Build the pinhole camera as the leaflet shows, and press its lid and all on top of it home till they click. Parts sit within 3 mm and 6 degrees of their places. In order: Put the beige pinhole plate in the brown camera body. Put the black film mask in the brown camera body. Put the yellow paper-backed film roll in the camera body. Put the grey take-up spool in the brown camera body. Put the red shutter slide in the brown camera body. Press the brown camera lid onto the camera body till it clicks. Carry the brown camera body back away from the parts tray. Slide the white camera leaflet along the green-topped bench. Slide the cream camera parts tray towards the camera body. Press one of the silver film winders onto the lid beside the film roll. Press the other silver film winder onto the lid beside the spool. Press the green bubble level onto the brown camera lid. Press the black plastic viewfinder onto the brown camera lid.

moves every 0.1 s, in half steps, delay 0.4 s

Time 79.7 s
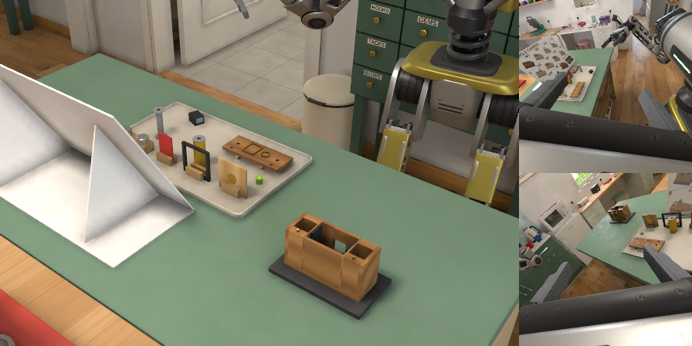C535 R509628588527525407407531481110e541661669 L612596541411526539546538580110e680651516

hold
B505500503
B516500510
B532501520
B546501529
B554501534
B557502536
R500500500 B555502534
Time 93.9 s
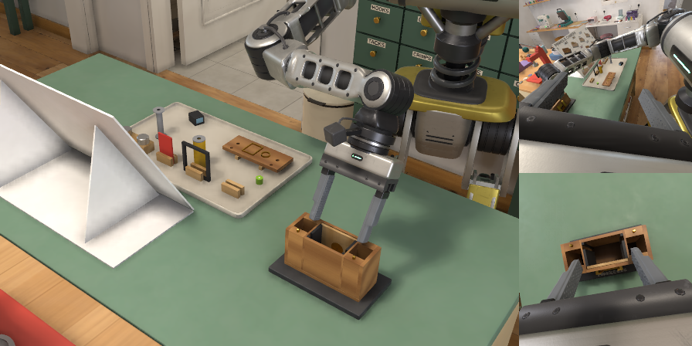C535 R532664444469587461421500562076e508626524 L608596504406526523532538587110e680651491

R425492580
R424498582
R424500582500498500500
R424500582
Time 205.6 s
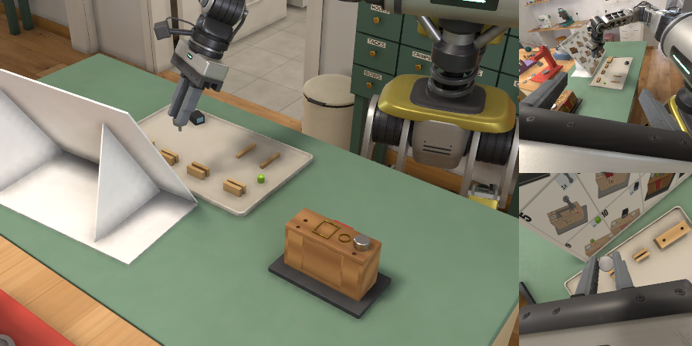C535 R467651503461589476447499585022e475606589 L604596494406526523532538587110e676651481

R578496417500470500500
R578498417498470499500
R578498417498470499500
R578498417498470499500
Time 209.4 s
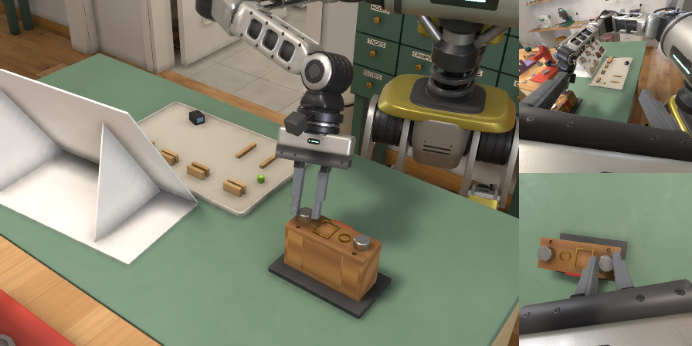C535 R520661449486589456405500530022e486602531 L604596494406526523532538587110e676651481

R499520502
R499524502
R499526502
hold
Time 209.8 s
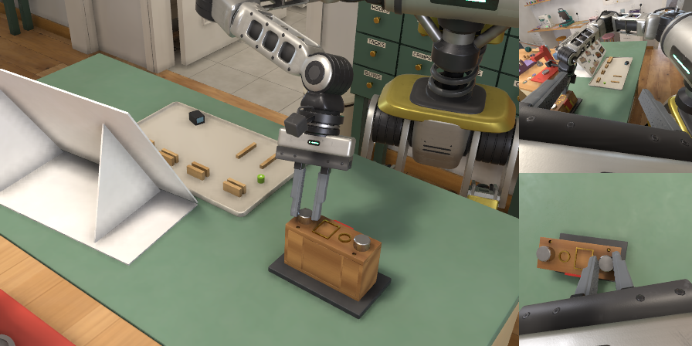C535 R520661449486588455405500530022e485602531 L604596494406526523532538587110e676651481

R499514502
R499504502
R499502502
hold
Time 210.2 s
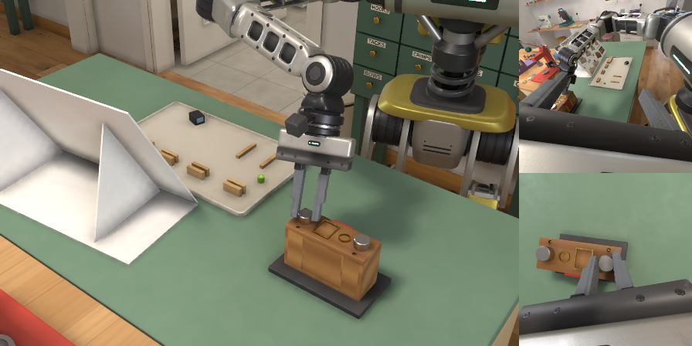C535 R520661449485588454405500530022e485603531 L604596494406526523532538587110e676651481

hold
R499502502501500498512
hold
hold
hold
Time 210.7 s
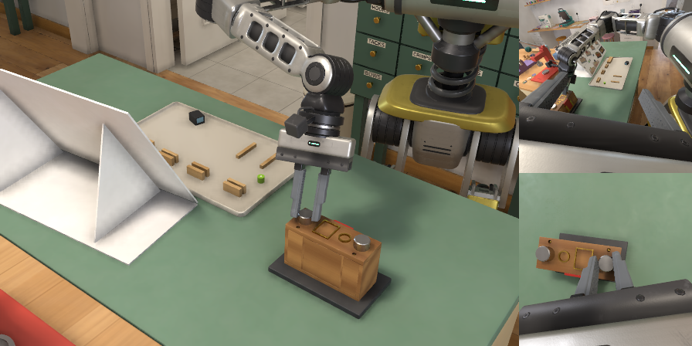C535 R520661449486588455405500530022e485603531 L604596494406526523532538587110e676651481

hold
hold
R500472500
R497450510500498500500
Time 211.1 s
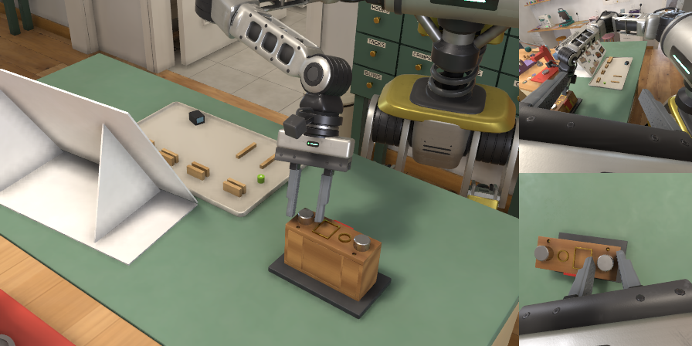C535 R520662449486589456405501530034e485603531 L604596494406526523532538587110e676651481

R486460543499490502500
R476490578499482502500e460492578
R470514598500480500500
R471526600498478499496
R471534600500478500500
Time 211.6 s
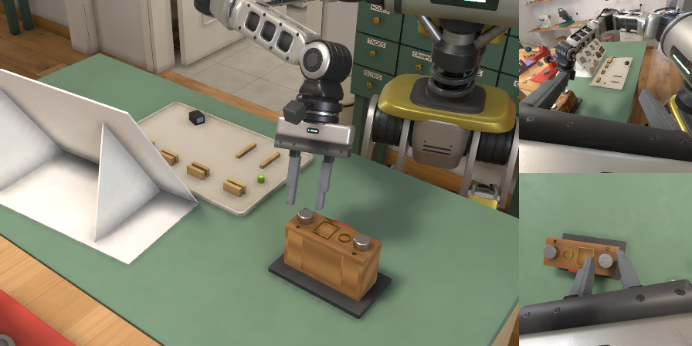C535 R519655450487588455404500529034e485600532 L604596494406526523532538587110e676651481

R471536600500478500500
R471534600500480500500
R471534600500480500500
R473536592500480500500
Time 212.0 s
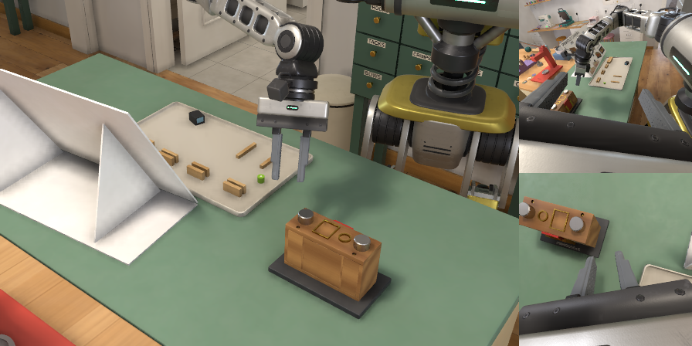C535 R513658471494588453401500514030e476601552 L604596494406526523532538587110e676651480

R475540584500482500500
R481544565500486500500
R487542545500490500500
R493528521
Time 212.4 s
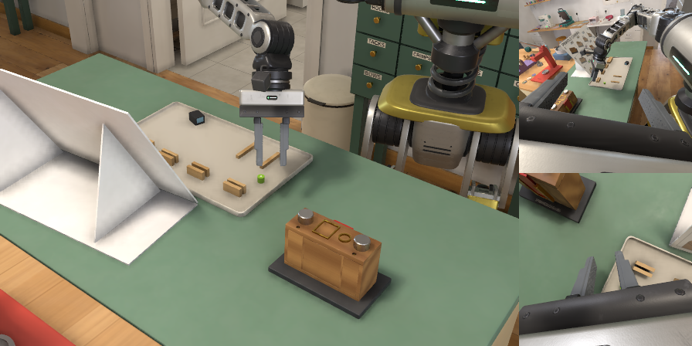C535 R507666492501588452400500499030e473606578 L604596494406526523532538587110e676651480

R496510507
hold
hold
R501512498
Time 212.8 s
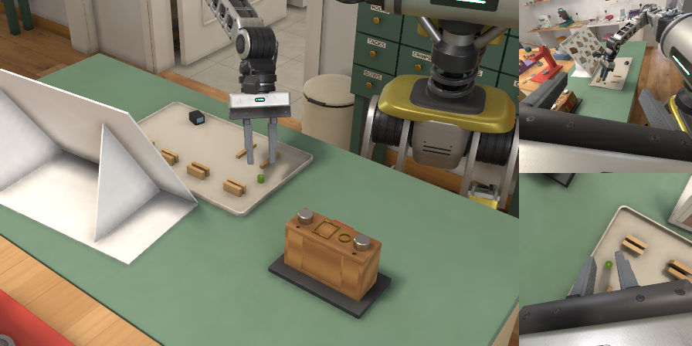C535 R503674505505588452401500489030e477608596 L604596494406526523532538587110e676651480

R501524498
R502530501501500498500
R500526500
R500522500
R500516500
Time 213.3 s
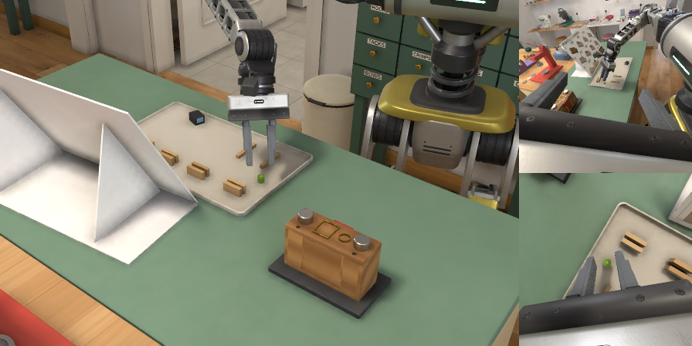C535 R503675505505587452401500489030e477608597 L604596494406526523532538587110e676651480

R500510500
hold
hold
R500500500500500500470
